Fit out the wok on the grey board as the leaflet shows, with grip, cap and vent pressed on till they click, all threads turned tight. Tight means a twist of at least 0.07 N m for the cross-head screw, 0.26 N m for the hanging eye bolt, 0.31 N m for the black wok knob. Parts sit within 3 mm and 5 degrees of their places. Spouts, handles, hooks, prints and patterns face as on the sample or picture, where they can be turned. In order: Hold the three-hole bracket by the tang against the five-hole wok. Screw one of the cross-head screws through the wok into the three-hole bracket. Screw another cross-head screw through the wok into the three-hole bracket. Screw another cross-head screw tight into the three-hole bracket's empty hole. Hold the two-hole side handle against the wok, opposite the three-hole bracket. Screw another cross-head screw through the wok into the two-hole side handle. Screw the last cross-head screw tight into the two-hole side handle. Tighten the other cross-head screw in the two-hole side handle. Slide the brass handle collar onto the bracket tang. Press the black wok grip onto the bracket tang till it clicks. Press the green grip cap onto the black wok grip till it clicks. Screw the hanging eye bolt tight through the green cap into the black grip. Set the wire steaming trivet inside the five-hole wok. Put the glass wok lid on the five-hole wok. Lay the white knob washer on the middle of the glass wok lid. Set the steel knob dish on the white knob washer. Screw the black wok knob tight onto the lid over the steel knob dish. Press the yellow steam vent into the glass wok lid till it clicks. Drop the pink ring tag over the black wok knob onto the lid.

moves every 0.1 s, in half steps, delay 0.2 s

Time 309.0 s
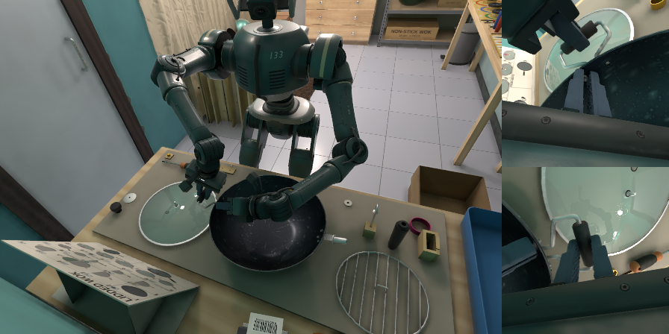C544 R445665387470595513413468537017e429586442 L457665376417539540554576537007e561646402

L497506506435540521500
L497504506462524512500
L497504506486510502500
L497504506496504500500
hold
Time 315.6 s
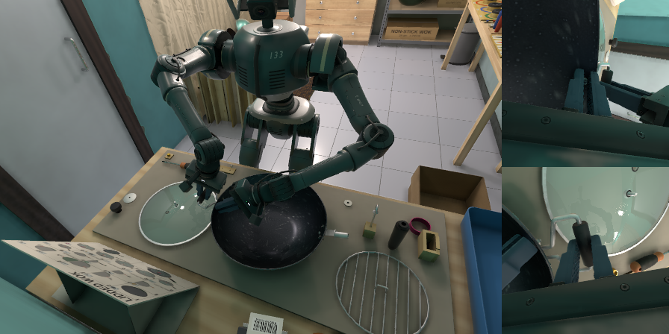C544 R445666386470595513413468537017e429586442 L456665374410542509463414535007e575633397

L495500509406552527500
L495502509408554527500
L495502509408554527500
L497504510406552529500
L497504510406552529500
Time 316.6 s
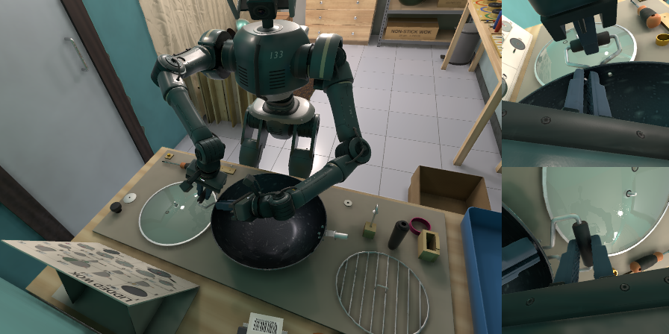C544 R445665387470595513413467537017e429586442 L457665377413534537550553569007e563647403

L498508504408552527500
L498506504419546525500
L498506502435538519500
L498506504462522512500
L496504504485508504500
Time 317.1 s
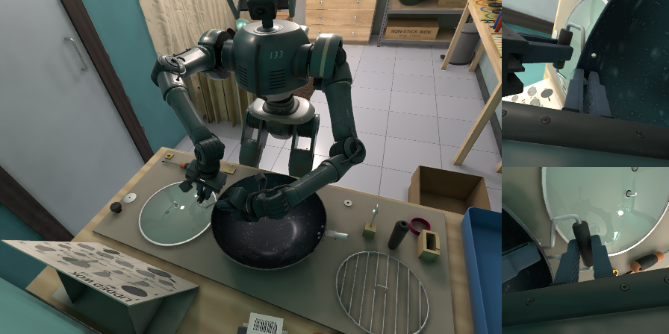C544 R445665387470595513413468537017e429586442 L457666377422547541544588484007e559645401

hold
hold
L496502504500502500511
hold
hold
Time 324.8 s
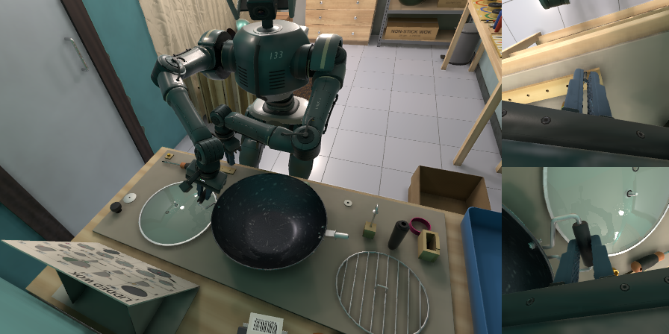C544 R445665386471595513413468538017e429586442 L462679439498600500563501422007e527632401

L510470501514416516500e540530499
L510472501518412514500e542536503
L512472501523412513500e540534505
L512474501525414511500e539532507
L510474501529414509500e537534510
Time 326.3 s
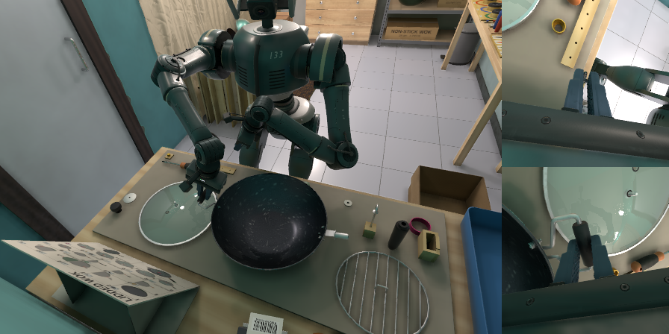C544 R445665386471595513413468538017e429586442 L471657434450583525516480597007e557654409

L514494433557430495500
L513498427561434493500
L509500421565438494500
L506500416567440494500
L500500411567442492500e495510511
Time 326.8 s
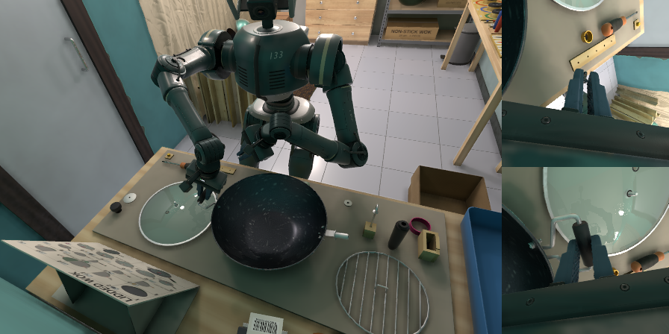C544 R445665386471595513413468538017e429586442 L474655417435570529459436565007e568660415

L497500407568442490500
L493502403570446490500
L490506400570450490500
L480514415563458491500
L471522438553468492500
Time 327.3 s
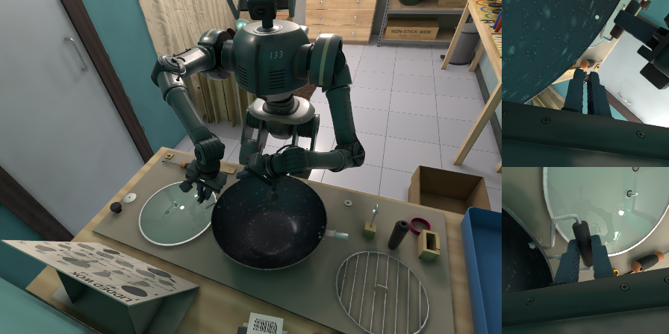C544 R445665386471595513413468538017e429586442 L474655392423555534439422487007e567662417

L471524470531482496500
L476522495
L487512505
hold
hold
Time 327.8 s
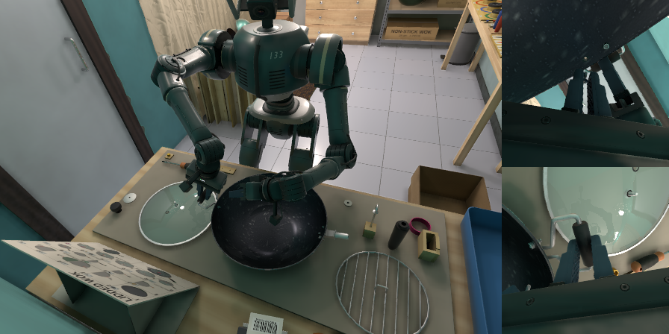C544 R445665386471595513413468538017e429586442 L468660382419547535441435452007e560661415

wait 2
Le508496497
Le530482483
Le546466471
Le550458468
Le546456469
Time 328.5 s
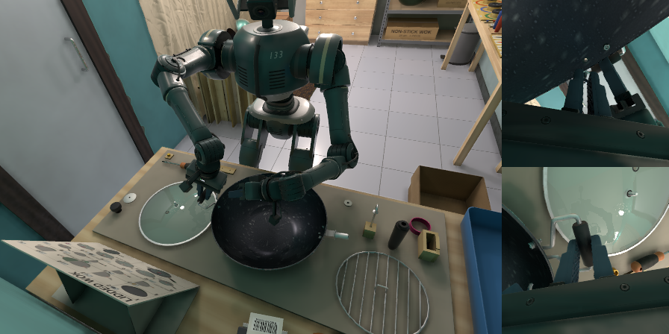C544 R445665386471595513413468538017e429586442 L468660382419547535441434453007e562659413

L502502500e540454468
Le536452472
L502500498500498500500e529450473
Le525448475
Le521448474
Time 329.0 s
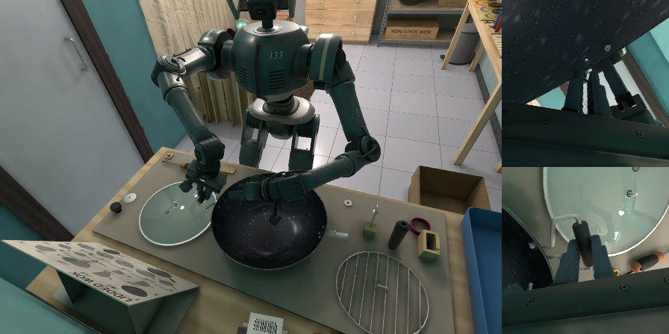C544 R445665386471595513413468538017e429586442 L468661382419547535441434453007e573647405

Le517448476
Le513450479
Le508448481
L502500498e506450483
Le504456486
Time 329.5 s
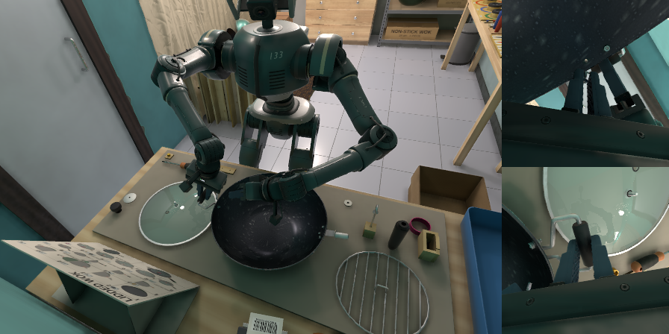C544 R445665386471595513413468538017e429586442 L467660382419547534442434453007e579633398

hold
hold
hold
hold
L500502500521488492500
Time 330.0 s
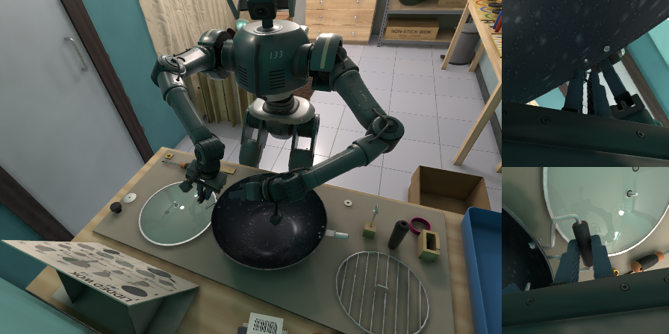C544 R445665386471595513413468538017e429586442 L468660382419547534442434453007e579625396

L498502500542476483500
L498502500557468477500
L498504500566464473500
L498506500568462472500
L496504500568460472500
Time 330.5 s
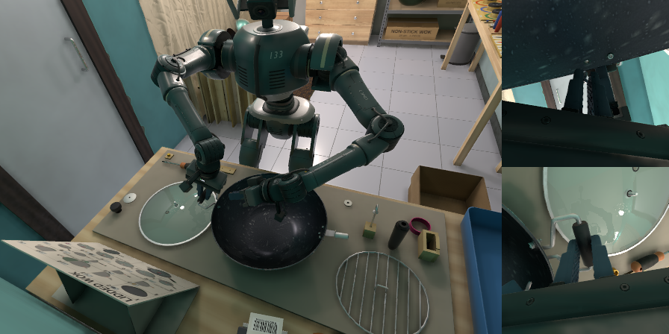C544 R445665386471595513413468538017e429586442 L467661382419546535446462425007e579624395

L498504500570462470500
L498504500570462470500
L498504500570462472500e493480493
L496504502566464471500
L496504502557468475500
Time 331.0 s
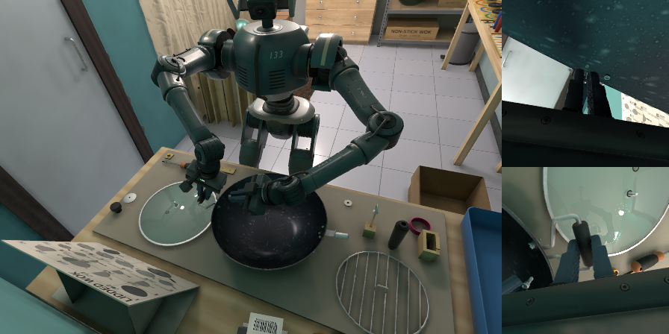C544 R445665386471595513413468538017e429586442 L466662382418545536475529408007e577620394

L492506503545476481500
L492506503525486489500
L494504503
L498502502502500500500
hold
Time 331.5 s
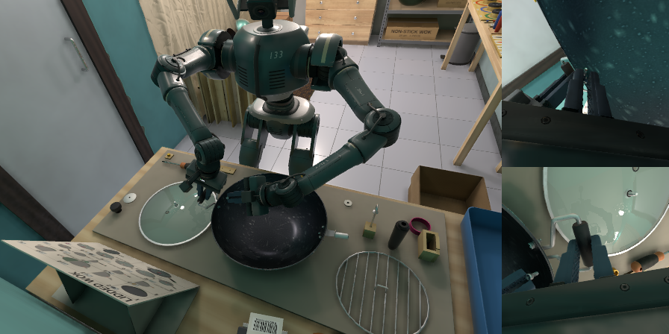C544 R445665386471595513413468538017e429586442 L465664382418544536502566425007e575617392

hold
hold
L502496500504492500500
L502492500508484501500
L504490500512476501500
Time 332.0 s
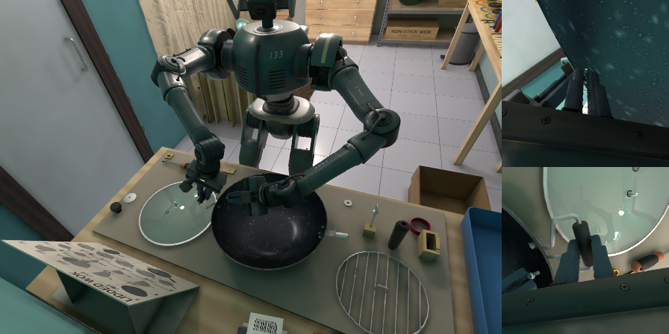C544 R445665386471595513413468538017e429586442 L464664382418544536502566425007e575617392

L504490500514474500500
L504490500514472500500
L502488500514472502500
L502492500514472502500
L502494502514472502500
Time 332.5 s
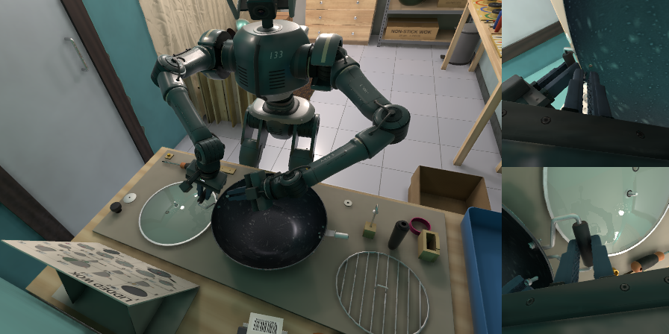C544 R445665386471595513413468538017e429586442 L465661382411540522518575436007e581615394

L502496502514472502500
L500498502516472502500e510484501
L498502500516472502500
L498504500514472500500
L498506502514472500500
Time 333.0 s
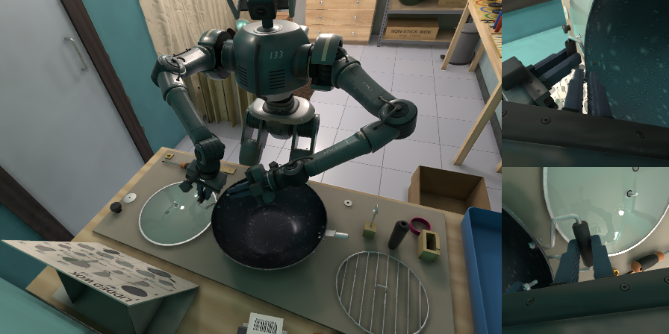C544 R445665386471595513413468538017e429586442 L465660383407537503531583453007e585613395

L498508504514472502500e502512502
L496512504514472502500e502528504
L496512502514472502500e501536506
L496510504512476501500e499540508
L498508502510480501500e499534508
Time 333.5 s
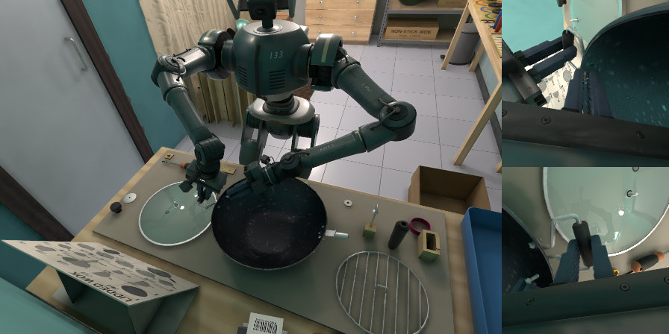C544 R445665386471595513413468538017e429586442 L465662383408537484540588474007e586615395

Le499522506
L500502500502496500500
hold
hold
L498500502500502500500
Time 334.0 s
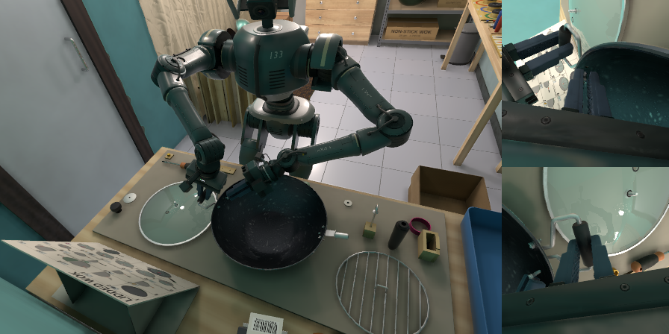C544 R445665386471595513413468538017e429586442 L464664384411538476542589485007e586621397

L496502502
L494502501502504498500
L494504501502504498500
L494504503502504498500
L496504504502506498500
L496500502504508498500
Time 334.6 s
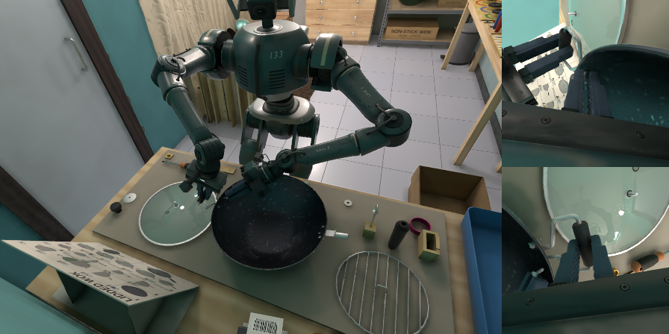C544 R445665386471595513413468538017e429586442 L463664384411539478542589485007e584620396

L498502502506510499500
L498502502506514497500
L500502504508516497500
L498500502510518497500
L498500502511518495500
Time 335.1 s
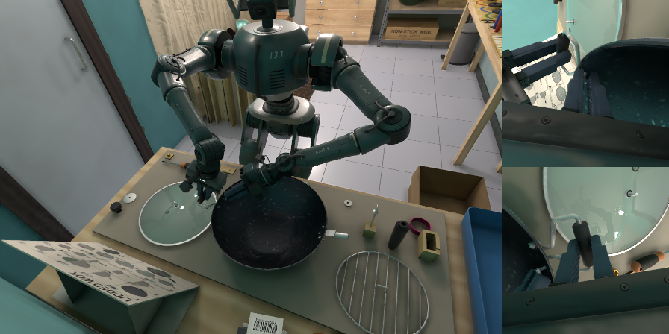C544 R445665386470595513413468538017e429586442 L462665384410541487543589485007e582615394

L498500502506512497500
hold
hold
L500502504502506498500
L500502502506514497500
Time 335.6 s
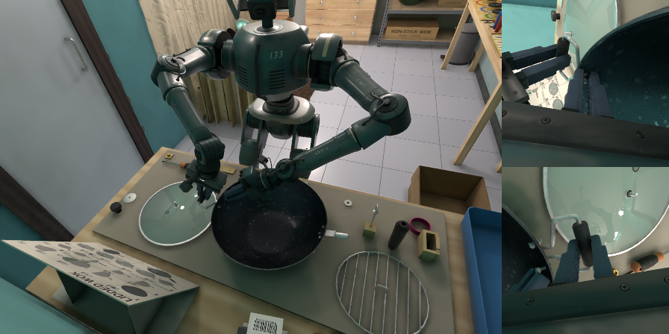C544 R445665386470595513413468537017e429586442 L462665384410544500543589486007e578606392

L498502502509518495500
L498502502511522495500
L498502504513524495500
L500502504513524493500
L500502504511520493500
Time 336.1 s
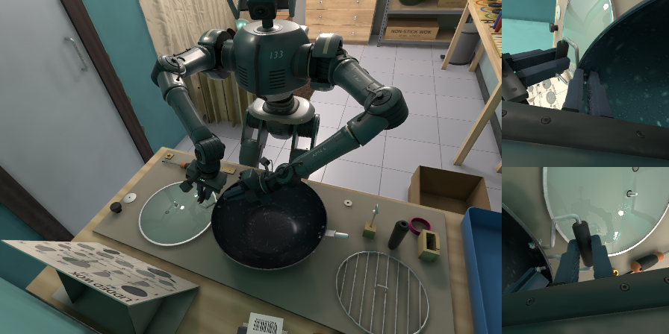C544 R445665386470595513413468537017e429586442 L462665384412546514544589485007e572600391

L498502504509518495500
L498502504506514497500
L498502504504508498500
L498502504502504498500
hold
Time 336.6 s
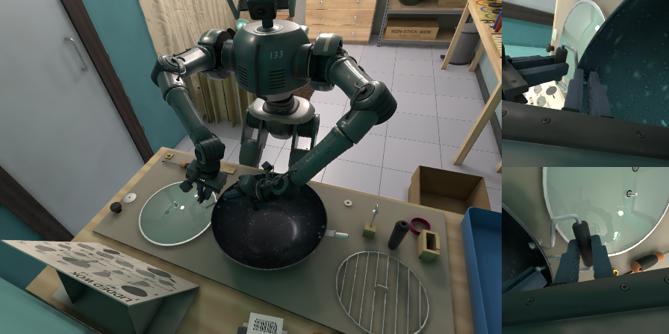C544 R445665386470595513413468537017e429586442 L462665384418547532545588485007e564595390

hold
L499504506
L501504508
L501504510
L501504510502502500500
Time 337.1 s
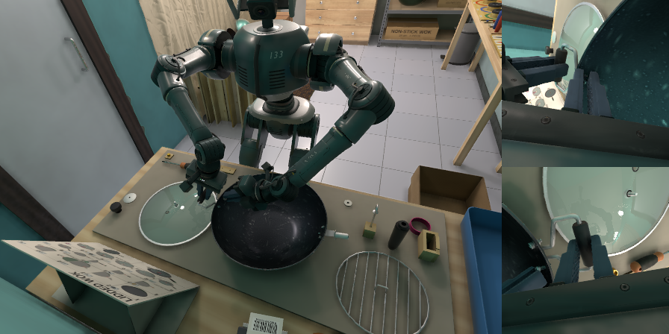C544 R445665386470595513413468537017e429586442 L462665384419548534546588485007e563595390

hold
L497504508
hold
hold
L495504505
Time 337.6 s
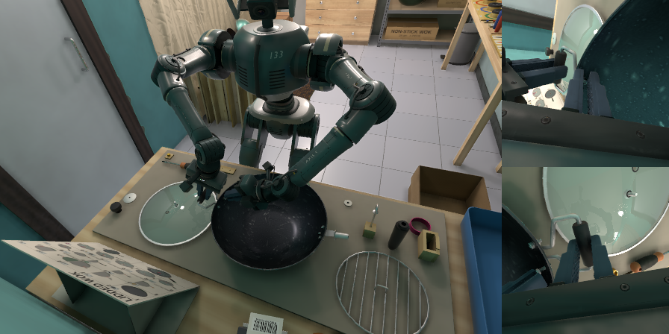C544 R445665386470595513413468537017e429586442 L463665385419547534545588485007e564595390

hold
hold
L498502504
L500502502
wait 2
L498504502
L496506502
L496506504
L493506505
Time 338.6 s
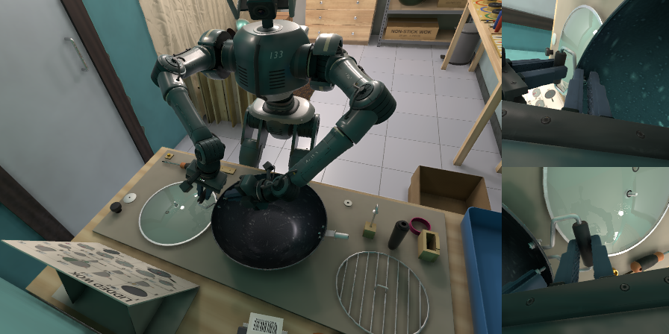C544 R445666386470595513413468537017e429586442 L463665385419547535545588485007e564595390

hold
L493506505500500500500
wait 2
L498504502
L500502500
hold
L498502498
hold
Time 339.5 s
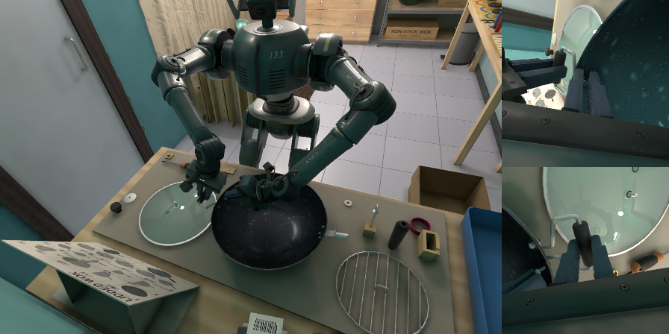C544 R445666386470595513413468537017e429586442 L463665385419547535545588485007e564595390

L496504500
L496504502
L496504504
hold
hold
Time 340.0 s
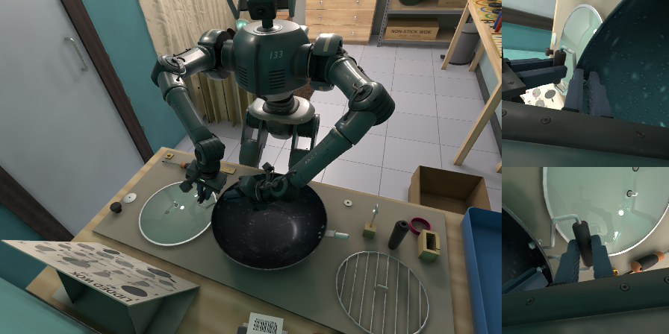C544 R445666386470595513413468538017e429586442 L462666385419547535545588485007e563596390

L498504502
L496504504496502502500
L496506504477514509500
L498508504453528519500
L498510502434540529500
L500510498422548533500
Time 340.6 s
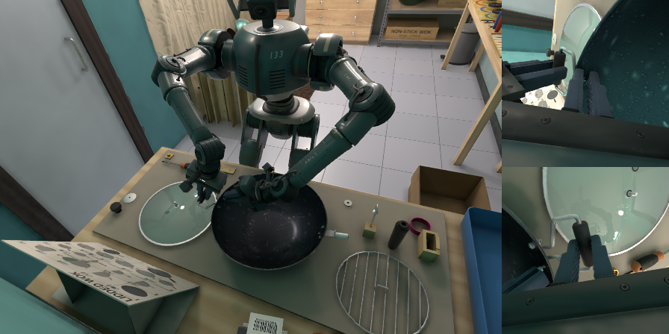C544 R445666386470595513413468538017e429586442 L462666385419547534542588478007e564597390

L498510498415550536500
L498508498413550536500
L496508496413550536500
L496506496413552536500
L495504495413552536500
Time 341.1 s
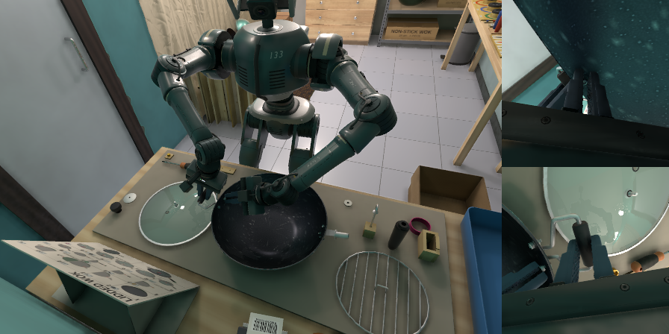C544 R445666386470595513413468537017e429586442 L462667384419547535496555416007e568605390

L495504495413552538500
L494502497413552538500
L494502497413552538500
L494500499415550536500
L494500499415550536500
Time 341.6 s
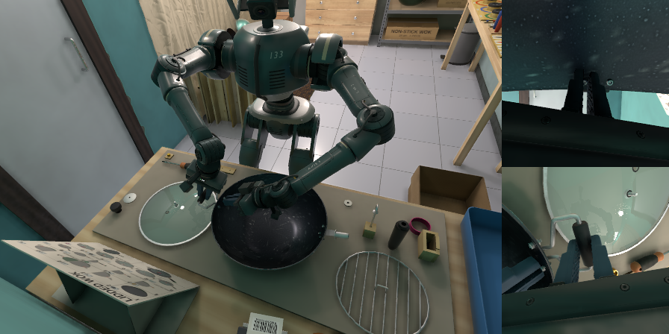C544 R445666386470595513413468537017e429586442 L461668383419547535449473418007e570613391

L494498501413552536500
L494498503413552538500
L496498504413552538500
L495498505413552536500
L495498507413552536500
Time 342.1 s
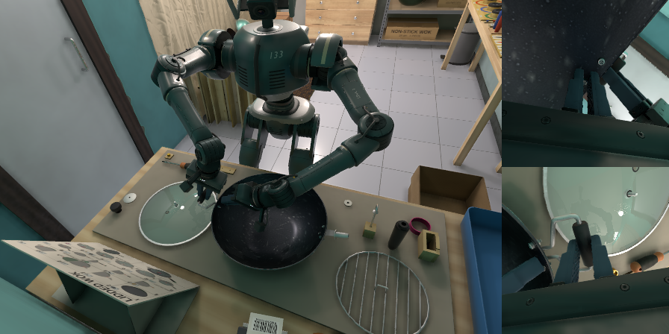C544 R445666386470595513413468537017e429586442 L460666382419547534447415491007e571620392

L497500508415554536500
L497500510415554538500
L499502510413554538500e501520506
L499502510413552536500
L501504510415552536500
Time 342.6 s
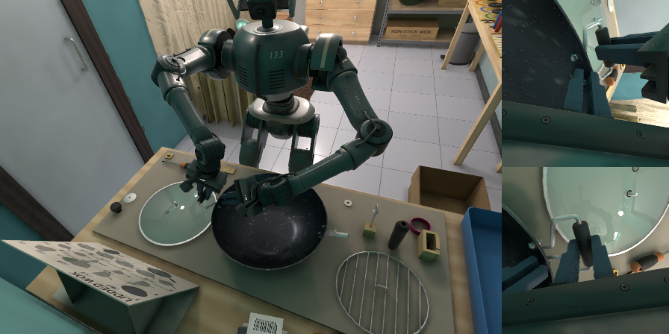C544 R445666386470595513413468537017e429586442 L459665382419547535491431572007e572627394

L501506510415552536500
L501506510415552536500
L501508510413552536500
L501510510415552536500
L501510508426546532500
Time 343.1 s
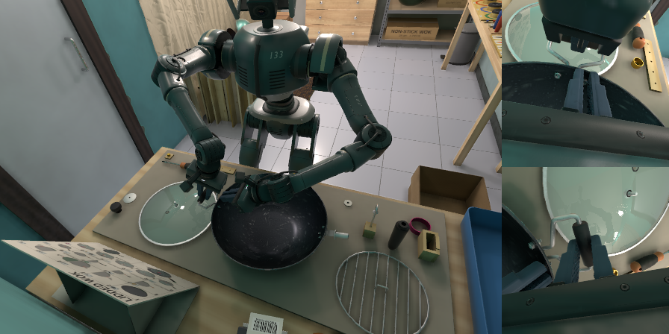C544 R445666386470595513413468537017e429586442 L460664384419547534542507590007e573632396

L501510508441538525500
L499508506464522514500
hold
hold
L497506508500502500500
